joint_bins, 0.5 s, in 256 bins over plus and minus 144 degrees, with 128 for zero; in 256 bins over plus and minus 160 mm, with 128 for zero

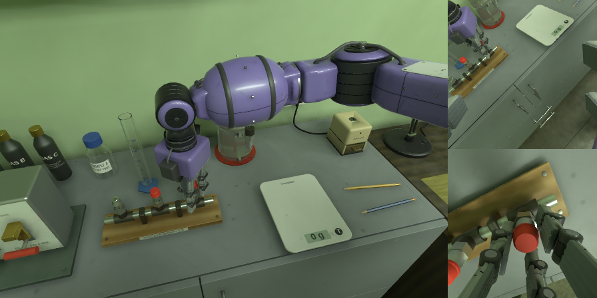R joints 83 51 -64 79 80 -86 -51, 635 -157 957, 0 0 -100, -99 -10 0, 21. L joints -50 108 71 135 -44 36 -52, 384 120 1203, 22 -75 -63, -98 -18 -13, 128. Torso joints 504. Camera 334 137 1456, 42 -62 -66, -84 -54 -3

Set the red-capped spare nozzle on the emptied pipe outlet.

126 127 132 125 126 126 176 0 128 128 128 128 128 128 128 255 128
